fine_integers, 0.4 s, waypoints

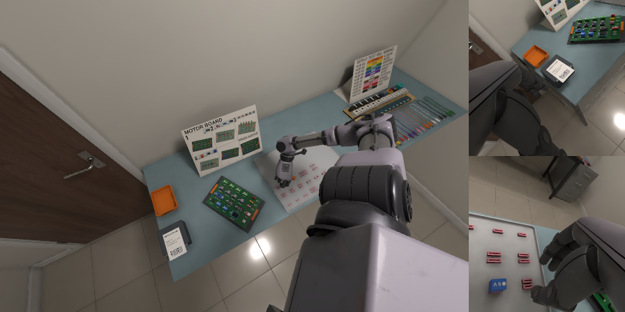R 108 -480 88, 1 1 -100, -33 94 0, 30, tips 15 25 124, 23 70 125, 5 69 125, -11 40 66, -27 38 59. L 346 279 370, -23 8 -97, -55 81 20, 96, tips 15 12 123, 26 -105 124, 5 -106 125, -16 -106 122, -40 -102 103. Base. Head -64 60. Camera 189 -60 936, 22 -45 -87, -90 -44 0
10758,-48021,8780,-5297,30866,93,2999,1538,2453,12427,2253,6978,12504,500,6927,12513,-1132,4017,6563,-2713,3796,5896,34610,27913,36967,8787,-27975,-2127,9600,1507,1200,12308,2592,-10546,12443,500,-10623,12529,-1612,-10635,12168,-3973,-10205,10317,0,0,0,-11178,10489

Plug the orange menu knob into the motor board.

4866,-55338,6780,-7174,30533,37,3013,1539,2462,12427,2277,7073,12484,500,6922,12516,-1162,4021,6490,-2747,3819,5855,34663,27962,36949,8787,-27981,-2155,9600,1501,1196,12309,2592,-10541,12444,500,-10618,12530,-1612,-10634,12168,-3972,-10202,10319,-11,9,3,-11113,10496
